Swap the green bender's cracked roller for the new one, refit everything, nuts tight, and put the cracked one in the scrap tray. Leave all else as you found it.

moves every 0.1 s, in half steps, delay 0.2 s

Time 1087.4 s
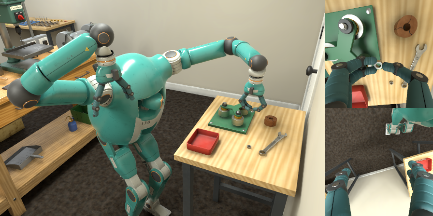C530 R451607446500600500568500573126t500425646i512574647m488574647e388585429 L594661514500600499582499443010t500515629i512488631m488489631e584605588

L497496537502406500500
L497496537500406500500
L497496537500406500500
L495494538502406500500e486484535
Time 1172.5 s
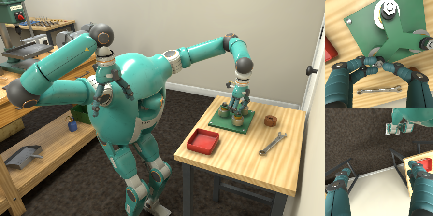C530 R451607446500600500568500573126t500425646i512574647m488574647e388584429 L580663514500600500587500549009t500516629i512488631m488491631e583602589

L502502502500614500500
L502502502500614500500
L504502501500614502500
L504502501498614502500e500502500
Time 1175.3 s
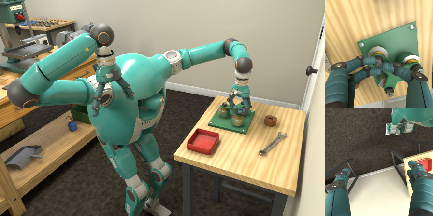C530 R451607447500600500568500573126t500425646i512574647m488574647e388584429 L580663515500600500437500578004t500514629i512487631m488499628e584608590

hold
Lt500495497i500512493m500495503
Lt500498499i500504498m500498501
Lt500501500i500499500m500499500
Lt500502500i500498500m500497500
Lt500504500i500496500m500496500
Lt500505500i500495500m500494501
Lt500509501i500493500m500483502
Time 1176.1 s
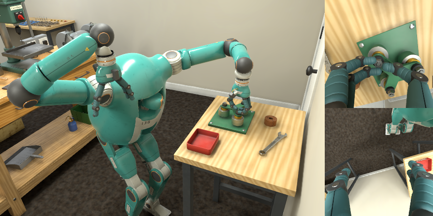C530 R451607446500600500568500573126t500425646i512574647m488574647e388584429 L580663515500600500438500578005t500515629i512486631m488499628e584608590

Lt500504501i500496500m500479503
Lm500477503
Li500499499m500488502
Lt500499500m500499501
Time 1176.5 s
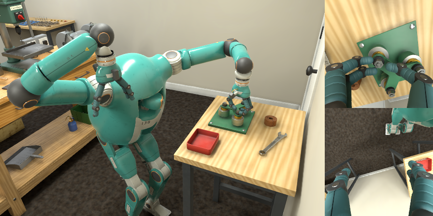C530 R451607446500600500568500573126t500425646i512574647m488574647e388584429 L580663515500600500438500578022t500523629i512480631m488486629e584608590

Lm500504501
Lm500505500
L500492500
L500486500
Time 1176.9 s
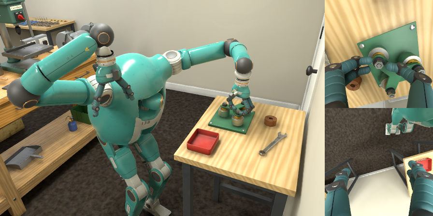C530 R451607446500600500568500573126t500425646i512574647m488574647e388584429 L580663515500600500438500578027t500522630i512479630m488477631e584608589

L500482500
L500482500
hold
L500498500
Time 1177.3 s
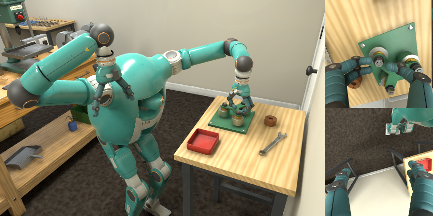C530 R451607446500600500568500573126t500425646i512574647m488574647e388584429 L580661515500600500437500578025t500522630i512479630m488479631e584607589

hold
L500500500
L500498500t500502500i500499500m500499500
L502488498
L505478495t500501500
L513482483500498500500m500499500
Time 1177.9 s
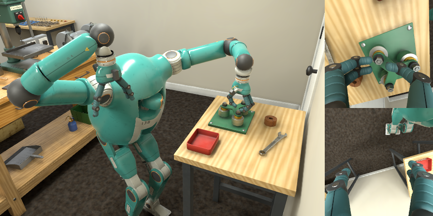C530 R451607446500600500568500573126t500425646i512574647m488574647e388584429 L580659515500600500437500578026t500522630i512479630m488479631e584607589

L525492471
L542506453500498500500
L555518438500496500500e504510438
L560528431500494500500e502514428
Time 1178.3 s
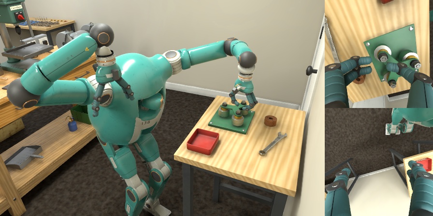C530 R451607446500600500568500573126t500425646i512574647m488574647e388584429 L583656511500600500437500577028t500523630i512478631m488478631e585606585

L564534429e499520423
L563538427500496498500e494524418
L563536427498496498500e488522417
L558534434498496498500
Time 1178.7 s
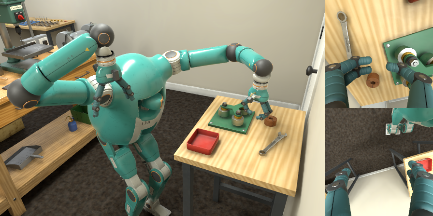C530 R451607446499600500568500573126t500425646i512574647m488574647e388585429 L595662497499600501434499575028t500523630i512478631m488478631e585610570

L552530441500496498500
L540524456500496498500
L525516471
L513506485
